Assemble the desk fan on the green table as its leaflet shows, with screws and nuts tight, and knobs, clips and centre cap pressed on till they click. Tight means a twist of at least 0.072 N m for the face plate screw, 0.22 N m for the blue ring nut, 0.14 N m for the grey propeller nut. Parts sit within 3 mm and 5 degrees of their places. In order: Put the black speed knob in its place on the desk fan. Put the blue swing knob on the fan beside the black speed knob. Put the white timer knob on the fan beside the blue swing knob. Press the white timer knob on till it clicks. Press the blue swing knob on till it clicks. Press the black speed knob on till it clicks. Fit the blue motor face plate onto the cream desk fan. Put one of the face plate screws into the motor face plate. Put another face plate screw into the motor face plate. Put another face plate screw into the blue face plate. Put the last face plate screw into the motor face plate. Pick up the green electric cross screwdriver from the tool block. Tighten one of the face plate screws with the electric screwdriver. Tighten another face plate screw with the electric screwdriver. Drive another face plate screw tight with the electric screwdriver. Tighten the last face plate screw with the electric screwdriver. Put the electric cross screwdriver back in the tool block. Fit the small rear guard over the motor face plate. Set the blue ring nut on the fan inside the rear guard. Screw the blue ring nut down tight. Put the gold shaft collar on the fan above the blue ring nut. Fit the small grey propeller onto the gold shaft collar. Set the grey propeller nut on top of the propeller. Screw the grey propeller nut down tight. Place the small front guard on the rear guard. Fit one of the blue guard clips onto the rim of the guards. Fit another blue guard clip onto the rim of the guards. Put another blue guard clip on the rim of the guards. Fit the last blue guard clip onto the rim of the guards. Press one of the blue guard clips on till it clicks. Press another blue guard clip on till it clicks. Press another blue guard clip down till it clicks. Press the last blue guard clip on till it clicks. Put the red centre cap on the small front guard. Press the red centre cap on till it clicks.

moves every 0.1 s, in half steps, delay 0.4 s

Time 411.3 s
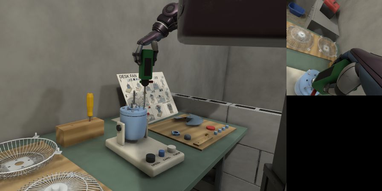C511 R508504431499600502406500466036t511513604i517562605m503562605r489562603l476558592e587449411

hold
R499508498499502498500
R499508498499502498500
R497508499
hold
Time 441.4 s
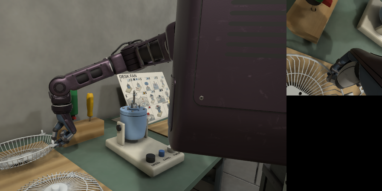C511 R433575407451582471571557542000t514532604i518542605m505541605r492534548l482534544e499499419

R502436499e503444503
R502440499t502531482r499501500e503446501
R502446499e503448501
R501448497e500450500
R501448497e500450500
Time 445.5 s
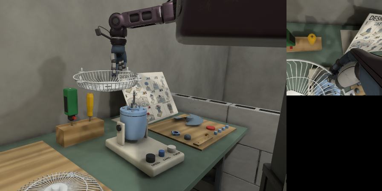C511 R479516450507582443490557581000t512533604i519542605m505542605r491536547l482535543e542456430

R506516504
hold
hold
hold
R498500496496494500500
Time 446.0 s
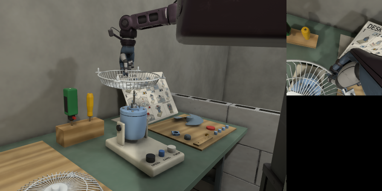C511 R487518457518582446474557578000t512533604i519542605m505542605r491536547l482535543e545457430

R497504497493488499500
R497508499490480498500
R496510500488478497500
R497508499490480498500
R497504499493486499500
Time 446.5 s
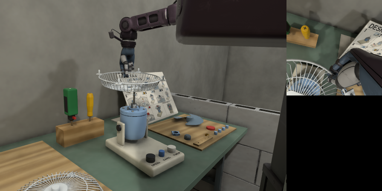C511 R487518457519581445472558576000t512533604i519542605m505542605r491536547l482535543e543457430

hold
R500500496497498499500
hold
hold
hold
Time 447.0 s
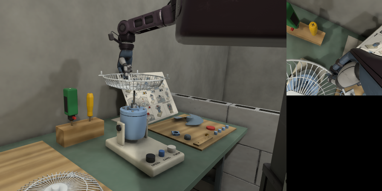C511 R487520458529577443462564567000t512533604i519542605m505542605r491536547l482535543e538457430

R501510497
R502522499500498500500
R502536499
R499542498
R500544496
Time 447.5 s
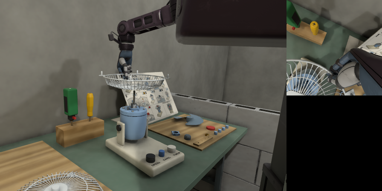C511 R487521458529577443462564567000t512533604i519542605m505542605r491536547l482535543e538457430

R501542497
R501534497
R501524497
hold
hold
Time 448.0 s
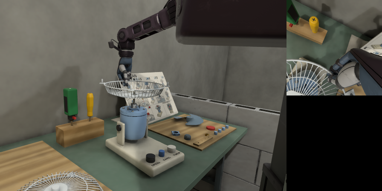C511 R487530458530577443462564567000t512533604i519542605m505542605r491536547l482535543e535459430

hold
R499498498
R499500498t503531482m498484490
R500504496497502499500
R500506496
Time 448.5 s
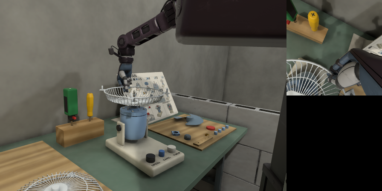C511 R487534458529577443462564567000t512533604i519542605m505542605r491536547l482535543e534460430

R500508496
R501508497
R501510497
R501510497
R501510497
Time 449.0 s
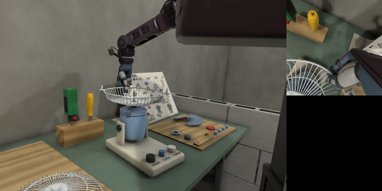C511 R487535458529576442462565566000t512533604i519542605m506542605r491536547l482535543e533461430

R501510497
R499510498
R498508496m498483489
R500504496
hold
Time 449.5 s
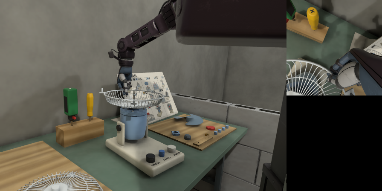C511 R487538458529576442463565566000t512533604i519542605m506542605r491536547l482535543e532462430

R501498497
hold
hold
hold
Rt501517493i499494497m499491495
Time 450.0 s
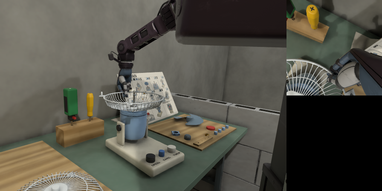C511 R487540458529576442463565566000t512533604i519542605m505542605r491536547l482535543e532462429

Rt500499500i500499500m500499500
Rt500498500i500502500m500502500
Rt500496500i500505500m502505500
Rt500491500i501514501m500512500r500500501l500500501
Rt500481499i500519500m501521500r500499504l501498503
Rt500486500m501517500r500499503l500499503
Rt500492500i499510499r500499505l501498505
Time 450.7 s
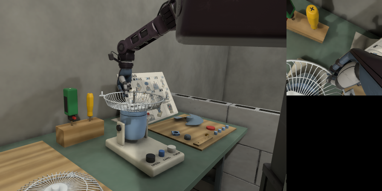C511 R487540458529576442463565566000t513530604i520543605m504543605r491536547l482535543e531462429

Rt500499500i500504500r500499504
Rr500499504l501499503
Rr500500502
Rl500500501
Rr500500501l500500501
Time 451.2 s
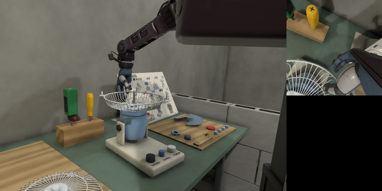C511 R487540458529576442463565566036t512514604i520563605m505563605r491534552l482533547e531462429

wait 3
R497492503
R493478514
R486458523
R484438529
R487430525
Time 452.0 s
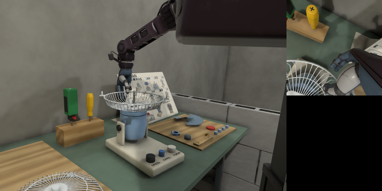C511 R487540458529576442463565566036t513515604i520564605m505564605r491534555l482533550e531462429

R491428515
R497440503
R499452498
R501470497
R501484497
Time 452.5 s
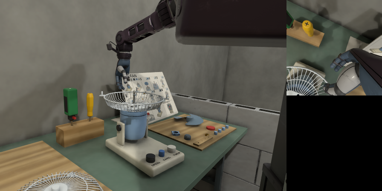C511 R484527464529576442463565566036t513515604i520563605m505564605r491534555l482533550e528460429

hold
hold
hold
B499497497
B495489489
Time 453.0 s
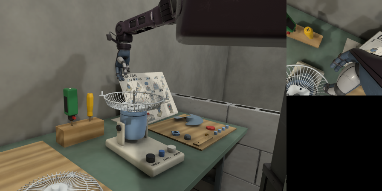C511 R484520464529576442463565566036t513515604i520563605m505564605r491534555l482533550e529458430

B489477478
B482466467
B478457459
B475451453
B475450452
B475453453
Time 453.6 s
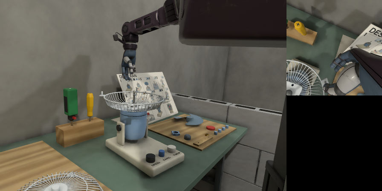C511 R497520474526576441466565568036t513515604i520563605m505564605r491534555l482533550e541458437

B477457457
B482466466
B488476477
R493496494502500499500 B495488489
hold
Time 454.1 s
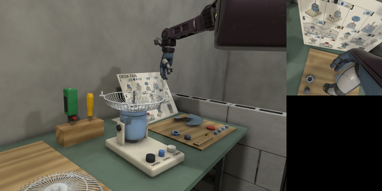C511 R544520501516576437478565573036t513515604i520563605m505564605r491534555l482533550e580458457

hold
R497500497
hold
hold
hold
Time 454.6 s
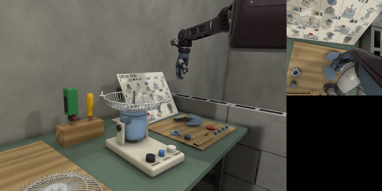C511 R556519506513576437481564574036t513515604i520563605m505564605r491534555l482533550e592458461

hold
R496512484506502499500t500497500i500504500m500504500
R494532470513504501500t500493500i500507500m500507500
R492556451524508501500
R489572437531512502500
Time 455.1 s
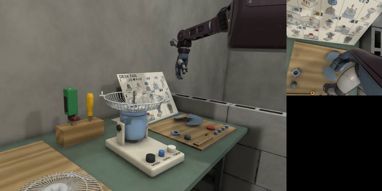C511 R556520507513576437481565574036t513515604i520563605m505564605r491534555l482533550e591458461

R485582428535512505500
R483588425535512505500
R483590425535512505500
R482592423536514504500
R482590423536514504500
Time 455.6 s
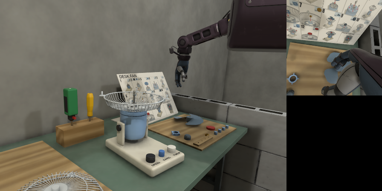C511 R554534496509587452486549586050t512508604i520570605m505570605r491534555l482533550e603459458

R481588425536512504500
R480586428535512505500
R483582434533512506500e424552511
R487574443528510505500
R488562455523508503500
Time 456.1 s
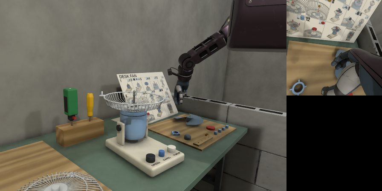C511 R550555480504598479494522597050t512508604i520570605m505570605r491534555l482533550e601463458

R493550473515506500500
R496538486
R500522496
hold
hold
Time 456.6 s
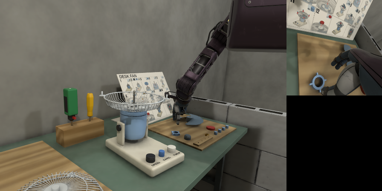C511 R547572468500600499501501600050t512508604i520570605m505570605r491534555l482533550e585475459

hold
hold
R497510499
R497522499500498500500
R499534498500496500500e494526492
R499538498
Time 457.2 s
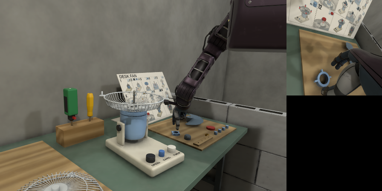C511 R547575468500600500501500600050t512508604i520570605m505570605r491534555l482533550e584478459

R502532499
R499522498
R499512498
hold
R499500498
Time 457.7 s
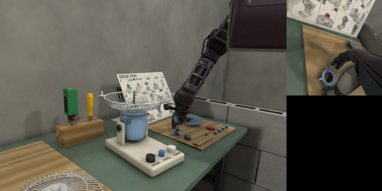C511 R547582468500600500500500600050t512508604i520570605m505570605r491534555l482533550e581483457

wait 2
Rt500506500i500495500m500495500
hold
Rm500495500
Rt500505500i500495500m500495500
Ri500495500m500495500
Rt500504500i500495500m500495500
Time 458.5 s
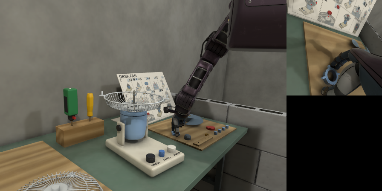C511 R547584468500600500500500600046t513510604i520568606m505568605r491534555l482533550e581484457

Rt500503500i500494500m500495500
Rt500501500i500494500m500495500
Rt500499500i500499500m500499500
Rt501512498i499496498m500496498r500500499l500500499
Rt502524494i499491497m500491496r500500497l501500498
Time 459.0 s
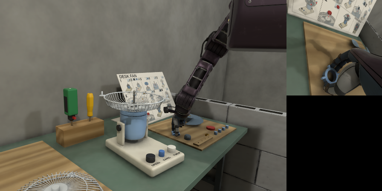C511 R547584468500600500500500600033t513516604i520561606m505561605r491534555l482533550e581484457

Rt503531490i498486496m500487495
R499486498501498502500l501500498
R499464498501494502500i498484496m499486495r500500498l501500498
R499432498500488500500r500500498
R500404500500484500500r500500498l500500498
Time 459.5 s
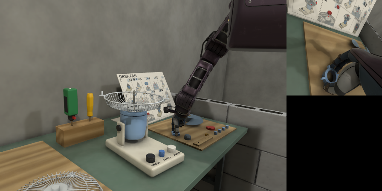C511 R547584468500600500500500600029t513518604i520559605m505559605r491534554l482532549e581484457

R499386498500480500500
R499378498500478500500t502528490r500500498l500500498
R501374497500476500500
R499372498500476500500
R496378495500472500500m501486495r500501498l500501499
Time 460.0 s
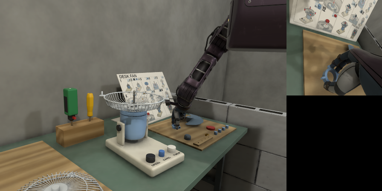C511 R547570468500600500492500600028t513518604i520558605m504559605r492534551l483533546e591473459

R489384489500466500500
R480402484500462500500
R475422482500458500500
R472444479500456500500e531488485
R469460478500456500500e519494490
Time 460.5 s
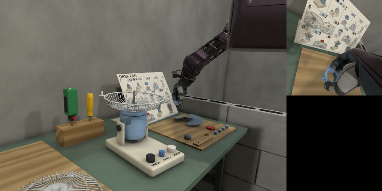C511 R546542468500600500472500596028t512518604i521558605m505559605r492534549l482533544e610459455

R468470477500456500500e510498493
R466478475500456500500e504498498
R465484474500456500500
R465490474500458500500
R467494473500458500500
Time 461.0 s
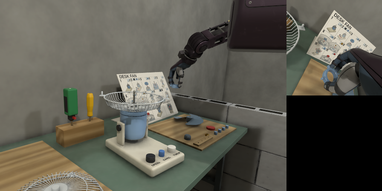C511 R540526463500600500441500581028t512518604i521558605m506559605r492534548l482534544e617456452

R465496474500458500500
R464498472498456501500t504529490r500501499l500501499
R464498472498456501500
R465498474500456500500
R465498474500458500500
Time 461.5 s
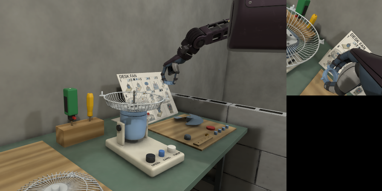C511 R533523458500600501417500555028t512518604i521558605m506559605r492534548l482534544e615456453

R464498472500456500500
R464500472500456500500
R465498474500456500500
R465498474500458500500
R464498472500458500500
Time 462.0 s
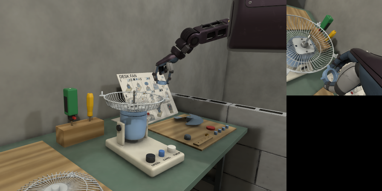C511 R525523452500600500403500523028t513518604i521558606m505559605r492535547l482534543e610458456

R464498472500456500500
R464498472500456500500e458506514
R465498474500456500500e455502512
R464498472500456500500
R464498472500458500500
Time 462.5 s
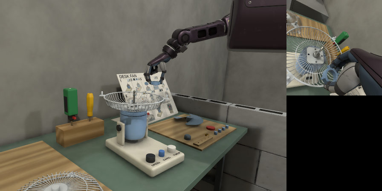C511 R516523446500600500401500487028t513518604i521558606m505559605r492535547l482534543e601460459

R466498471500458500500
R467498473500456500500
R467498473500456500500
R467498473500458500500
R469498474501462502500
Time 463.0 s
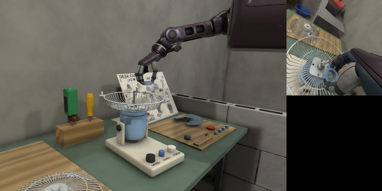C511 R508522440500600500411500454028t513518604i521558606m505559605r492535547l482534543e589462461

R473500477500466500500
R480506483500474500500
R486516488500484500500
R495518493500492500500
R498512496
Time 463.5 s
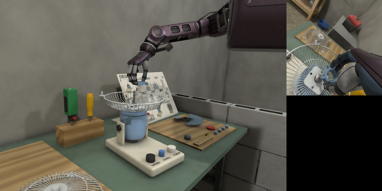C511 R500522434500600500432500427028t513518604i521558606m505559605r492535547l482534543e577464462

R501504497
Rt505529490i497484495r500501500l500501500
hold
R501502497
R501516497
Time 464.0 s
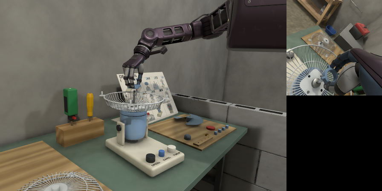C511 R498525432500600499440500420028t513518604i521558606m505559605r492535547l482534543e573466461

R501534497
R501550497e495512498
R499556498t501529490m499487495
R500548500503500501500
R501538497
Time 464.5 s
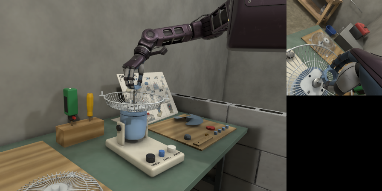C511 R498527432500600500440500420028t515518604i520558605m505558605r492536547l482535543e573467461

R501520497
hold
Rt500529490
hold
hold
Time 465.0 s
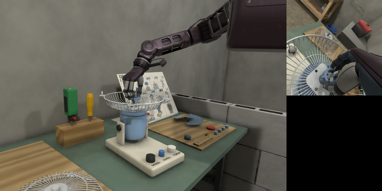C511 R498538432500600500440500420028t515518604i520558605m504558605r492536547l482535543e571471460

R501500497
R499502498
R499504498
R499506498
R501506497
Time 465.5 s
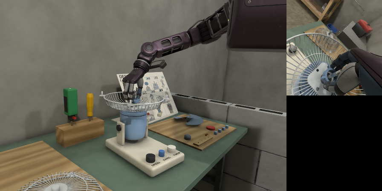C511 R498538432500600500440500420028t513518604i520558605m504558605r492536547l482535543e571471460

R501508497
R501508497
R499506498
R499504498
hold
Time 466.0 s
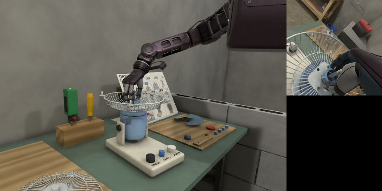C511 R498540432500600500440500420028t513518604i520558605m504558605r492536547l482535543e571471460

hold
R500502500500524500500
R500504500502568499500
R503504501509594505500
R503504503514602507500
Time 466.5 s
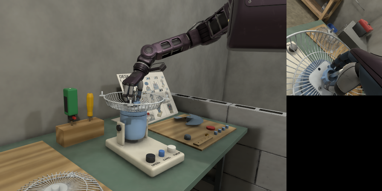C511 R498541432500600500440500420028t513518604i520558605m504559605r492536547l482535543e570472460

R503502501508618503500
R499502498492644501500
R497500499487630505500
R500500500492578506500
R499500498499528503500
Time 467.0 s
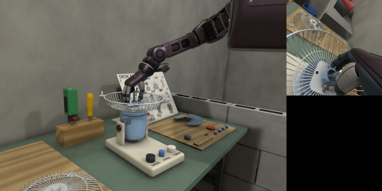C511 R498541432500600506406502465028t512519604i520559606m504559605r492536547l482535543e577472460

hold
hold
Rt502524492i498488496m501489496
Rt502520495i498494498m501490497
Rt500499502i499516499m501506499r500497511l501498504
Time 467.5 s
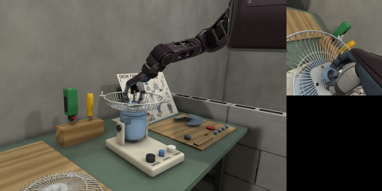C511 R498541432500600500405500533028t512519604i520559605m504559605r492536547l482535543e576479459

Rt500471499i501538493m500531496r498510538l502498523
Rt502453486i499545487m499545489r495548549l498520543
Rt500458487i498533488m498542487r494572532l493559533
Rt500475487r499563507l489570508
Rt500487490i499508494m499510493r502533492l494551487
Rr503511494l499522484
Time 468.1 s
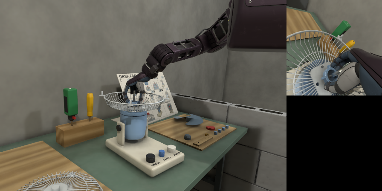C511 R498541432500600500405500533062t511506606i520583603m505576604r491535571l484531556e576479459

Rr501508495l501507492
R499496498502498506500m500501500
R497492497504496514500
R495486498506494525500r500501499
R492482497508492534500
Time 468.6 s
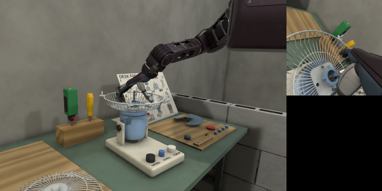C511 R498541432500600500405500532081t513469590i518609590m504610591r489606591l474602573e576479459

R490480498509490537500
R488480497510490539500
R488482497510490539500
R490482496509490537500
R492486497510492533500
